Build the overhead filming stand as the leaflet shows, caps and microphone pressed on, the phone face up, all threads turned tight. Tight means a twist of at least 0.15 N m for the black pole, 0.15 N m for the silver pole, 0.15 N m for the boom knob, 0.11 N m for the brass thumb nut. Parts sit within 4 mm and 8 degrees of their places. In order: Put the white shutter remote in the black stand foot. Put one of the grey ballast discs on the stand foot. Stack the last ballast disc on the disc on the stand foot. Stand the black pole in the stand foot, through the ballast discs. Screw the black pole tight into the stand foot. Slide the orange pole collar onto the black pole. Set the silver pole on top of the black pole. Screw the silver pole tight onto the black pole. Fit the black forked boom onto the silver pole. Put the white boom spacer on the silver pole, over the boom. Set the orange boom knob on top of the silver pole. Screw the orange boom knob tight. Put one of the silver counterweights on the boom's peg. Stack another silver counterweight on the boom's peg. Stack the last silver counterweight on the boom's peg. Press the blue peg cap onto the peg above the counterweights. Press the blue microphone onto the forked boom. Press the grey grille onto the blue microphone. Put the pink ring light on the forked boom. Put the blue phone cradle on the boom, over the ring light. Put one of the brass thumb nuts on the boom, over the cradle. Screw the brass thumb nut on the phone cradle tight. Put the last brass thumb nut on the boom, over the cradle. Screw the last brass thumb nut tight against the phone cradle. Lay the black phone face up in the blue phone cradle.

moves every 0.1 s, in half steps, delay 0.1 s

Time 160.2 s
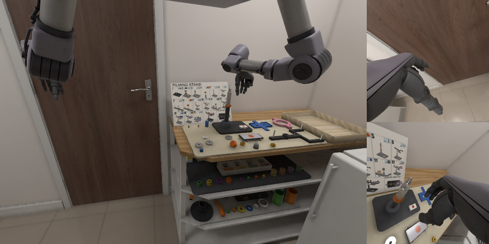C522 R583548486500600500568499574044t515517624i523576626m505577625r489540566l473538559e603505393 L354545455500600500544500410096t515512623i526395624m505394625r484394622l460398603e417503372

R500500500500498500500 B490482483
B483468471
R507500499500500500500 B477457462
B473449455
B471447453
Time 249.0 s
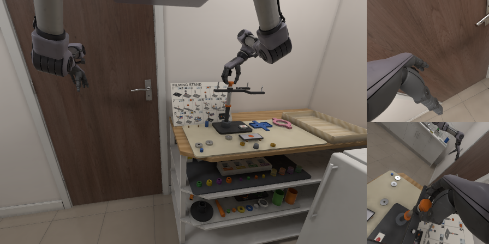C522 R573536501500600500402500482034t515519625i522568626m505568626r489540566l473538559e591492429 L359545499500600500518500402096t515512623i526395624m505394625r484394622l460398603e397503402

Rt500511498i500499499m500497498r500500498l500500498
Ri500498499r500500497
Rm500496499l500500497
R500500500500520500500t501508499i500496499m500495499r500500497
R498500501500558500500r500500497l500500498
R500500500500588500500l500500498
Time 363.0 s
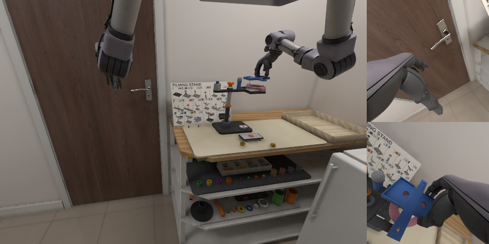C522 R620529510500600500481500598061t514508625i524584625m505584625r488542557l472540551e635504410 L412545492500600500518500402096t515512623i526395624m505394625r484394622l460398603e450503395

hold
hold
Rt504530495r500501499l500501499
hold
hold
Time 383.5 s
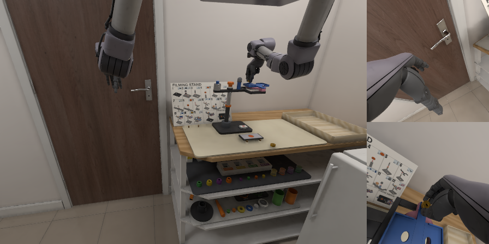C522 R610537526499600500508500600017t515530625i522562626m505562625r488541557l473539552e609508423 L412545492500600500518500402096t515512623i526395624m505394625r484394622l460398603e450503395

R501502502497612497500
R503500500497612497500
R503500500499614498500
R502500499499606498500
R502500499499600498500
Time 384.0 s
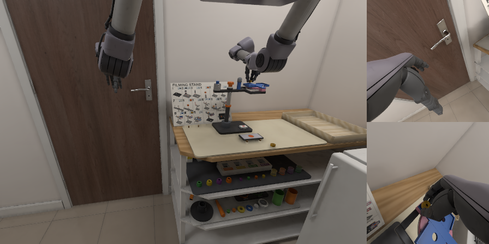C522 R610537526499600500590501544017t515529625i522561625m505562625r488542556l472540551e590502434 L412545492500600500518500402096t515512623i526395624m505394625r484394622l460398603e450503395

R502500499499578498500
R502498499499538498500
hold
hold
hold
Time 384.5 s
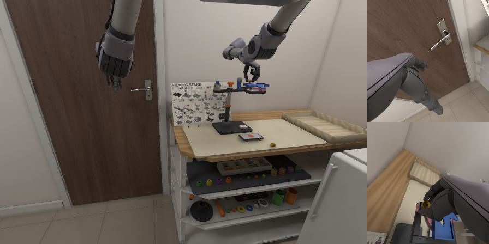C522 R611537526500600500600500492017t515529625i522561625m505562625r488542556l472540551e586492446 L412545492500600500518500402096t515512623i526395624m505394625r484394622l460398603e450503395

R500500500t501508498i500496499m500497499
R500500500500492500500t500499500i500499500m500499500
R500500500500460500500i500501500m500501500
R500502500500426500500
R499502498500402500500t500499500i500501500m500501500
R497500500500392500500i500501500m500502500
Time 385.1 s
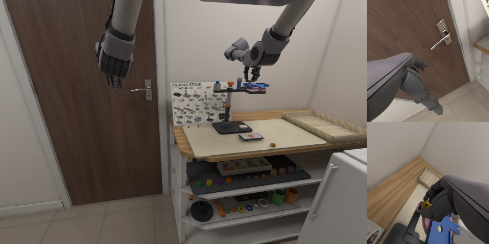C522 R611537526500600500596500528021t515527625i522563626m505563625r488542556l472540551e587498440 L412545492500600500518500402096t515512623i526395624m505394625r484394622l460398603e450503395

R500500500501388502500t500496500i500505500m500505500
R500500500501390502500t500497500i501506500m500505500r500499505l500499504
R500498500503388500500t500499500l501498505
R497498500501386502500i500501500r500500506l501498506
R497498500501388502500r500499505l500499504
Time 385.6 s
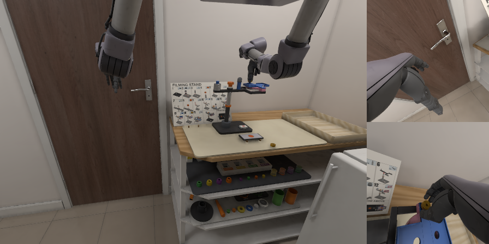C522 R610537526501600500518500598029t515525625i522569626m505568625r488541561l473538556e606508423 L412545492500600500518500402096t515512623i526395624m505394625r484394622l460398603e450503395

R500500500501386502500r500499505l500500503
R502500499500388503500l500500502
R502498499500388503500
R500496500500386503500
R500498500498390501500
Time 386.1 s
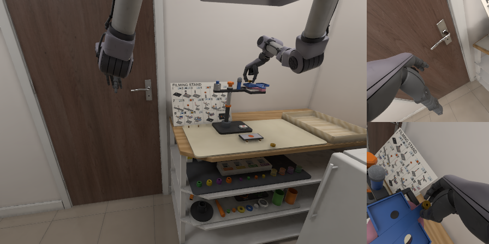C522 R610537525501600500426501567028t515525625i522568626m505569625r489540566l473538559e624499431 L412545492500600500518500402096t515512623i526395624m505394625r484394622l460398603e450503395

R500498500498394501500
R502496499497406503500
R499496498497442503500
R498496501498476501500
R500502497
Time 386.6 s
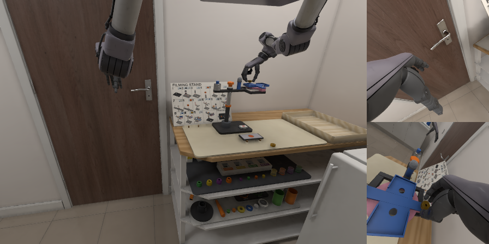C522 R610537526500600501400500508028t515525625i522568626m505569625r489540566l473538559e619486448 L412545492500600500518500402096t515512623i526395624m505394625r484394622l460398603e450503395

hold
Rt500503500i500497500m500498500
Rt500507500i499494500m500495500
Rm500495500
Rt500501500i499494500m500495500
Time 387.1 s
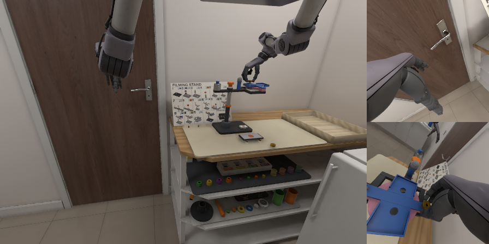C522 R610537525500600500400500508020t515528625i522564626m505565626r489540566l473538559e619486449 L412545492500600500518500402096t515512623i526395624m505394625r484394622l460398603e450503395

Rt500500499m500495500
Rt500503499i500498499m500499499
Rt500511498i500497499m500498499
Rt501517496i500495498m500497498r500500497l500500498
R500500500500506500500t502519495i499492498m500494498
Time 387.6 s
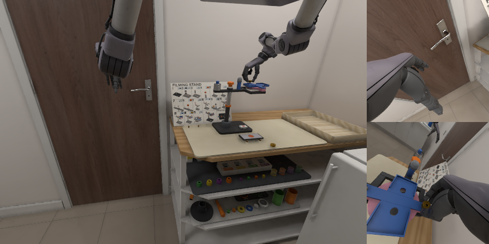C522 R610537525500600500400500508018t515529625i522562626m505563625r489540565l473538559e619486449 L412545492500600500518500402096t515512623i526395624m505394625r484394622l460398603e450503395

R498500501500540500500t502517495i499491497m500493497r500500497l500500497
R498500501500576500500r500500497
R498500501501598502500l500500498
R498500501501606502500r500500497l500500498
R498500501501610502500
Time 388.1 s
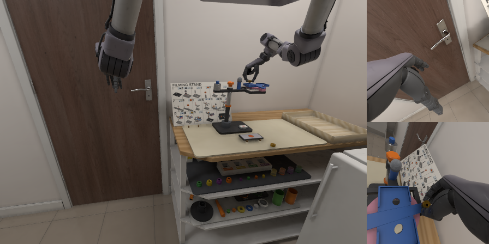C522 R610537525500600500420501559017t515530625i522562626m505562625r489540561l473538556e624496436 L412545492500600500518500402096t515512623i526395624m505394625r484394622l460398603e450503395

R500500503502612499500r500501497l500500498
R500500503502612499500
R500500503500612500500r500501498l500501498
R500500503500612500500
R501500502499612498500r500501498l500501498
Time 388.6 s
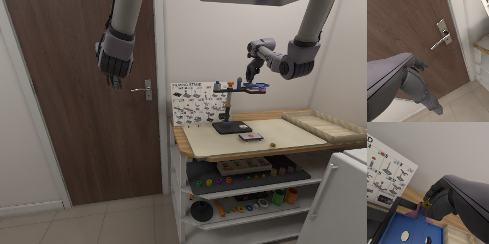C522 R610537526499600500519500598017t515530625i522562626m505563625r488541557l473538553e606508423 L412545492500600500518500402096t515512623i526395624m505394625r484394622l460398603e450503395

R501500502499610498500
R501500502499612498500
R501500502497612497500r500501500l500501499
R503500500497612497500
R503500500499606498500
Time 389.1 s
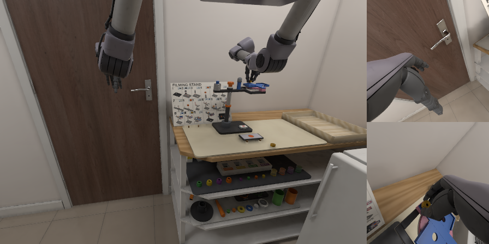C522 R610537526499600500593501536017t515530625i522562626m505562625r488543556l472539551e589501436 L412545492500600500518500402096t515512623i526395624m505394625r484394622l460398603e450503395

R502498499499592498500
R502498499499556498500
hold
R502500499500504500500
hold
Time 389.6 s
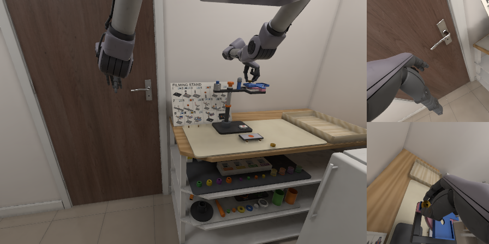C522 R610537526500600500600500492017t515530625i522562625m505562625r488543556l472540551e586492446 L412545492500600500518500402096t515512623i526395624m505394625r484394622l460398603e450503395

hold
R502498499500498500500t502512496i499494498m500495498
R502500499500492500500t501504499i500498499m500498499
R500500500500460500500t500499500i500501500m500501500
R500500500500424500500
R500500500500402500500i500501500m500501500
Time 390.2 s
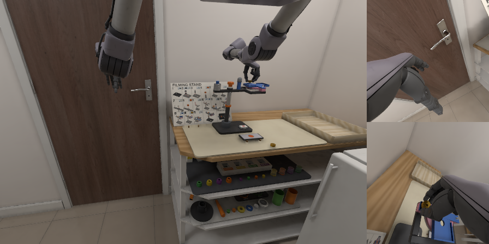C522 R610537526500600500599500511020t516528625i522563625m505563625r488543556l472540551e587498440 L412545492500600500518500402096t515512623i526395624m505394625r484394622l460398603e450503395

R500500500500392500500t499500500i500501500m500501500
R500500500501390502500t499498500i500503500m500503500
R499500498501390502500t500496499i500505500m500505500r500499503l500499502
R499498498501386502500t500496499m500504500r500499505l500499504
R497498500501388502500t500498499m500502500r500499505l500499506
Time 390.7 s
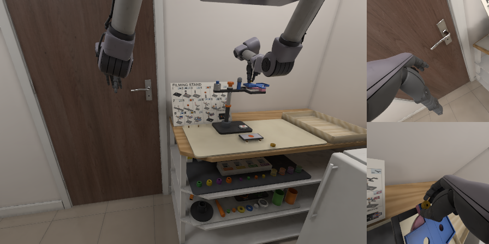C522 R610537526500600499547500588027t515525625i522567626m505567625r488542558l472539552e601508424 L412545492500600500518500402096t515512623i526395624m505394625r484394622l460398603e450503395

R498498501501386502500t500501500r500499505l500499505
R500500500501386502500t500501500r500499505l500499504
R500498500500388503500r500498504l500499503
R500498500500386503500
R500498500500386503500
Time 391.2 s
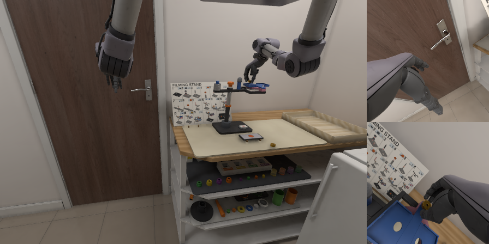C522 R610538526501600500458501591028t515525624i522569626m505568625r489541565l473538558e619504426 L412545492500600500518500402096t515512623i526395624m505394625r484394622l460398603e450503395

R500498497500388503500
R502496499500396503500
R500496500498406501500
R497496500497444503500
R497498500497478503500
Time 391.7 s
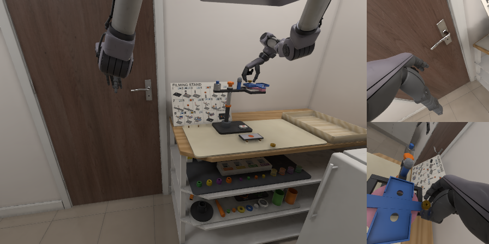C522 R610537526501600501401501512028t515525624i522569626m505568625r489540566l473537559e619487448 L412545492500600500518500402096t515512623i526395624m505394625r484394622l460398603e450503395

hold
R500500500500500500500
hold
hold
Rt500501500i500498500m500498500
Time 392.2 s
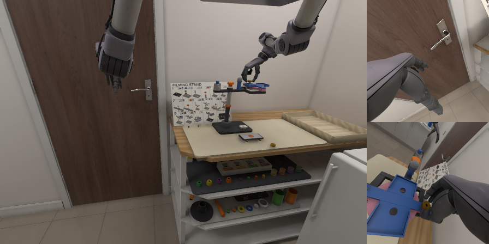C522 R610537525500600500400500508028t515525624i522569626m505568625r489540566l473537559e619486448 L412545492500600500518500402096t515512623i526395624m505394625r484394622l460398603e450503395

Rt500504500i499494500m500495500
hold
Rt500504500i499494500m500495500
Rt500499500i499494500m500495500
Ri500498500m500495500
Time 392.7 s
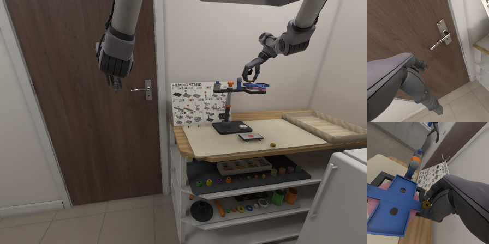C522 R610537525500600500400500508020t515527624i522563626m505563625r489540566l473537559e619486448 L412545492500600500518500402096t515512623i526395624m505394625r484394622l460398603e450503395

Rt500503499i500497499m500499499
Rt501510498i500496498m500499499r500500499l500500499
Rt501516497i499494498m500497498r500500497l500500497
Rt501516496i499493498m500494498
R500500500500506500500i499492497m500493497r500500497
R498500501500538500500i499491497r500500497l500500498
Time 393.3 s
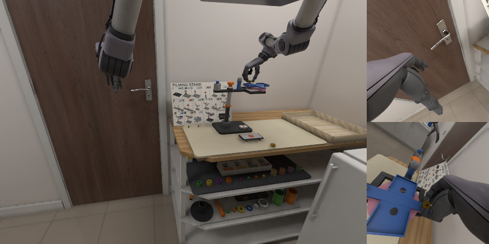C522 R610537525500600500400500508018t515529624i522561626m505562625r489540563l473537557e619486448 L412545492500600500518500402096t515512623i526395624m505394625r484394622l460398603e450503395

R498500501500574500500t502514496l500500498
R498500501500600500500r500500497l500500498
R498500501500608500500r500501497l500501498
R498500501503612500500
R500500503503610500500r500501498l500501498
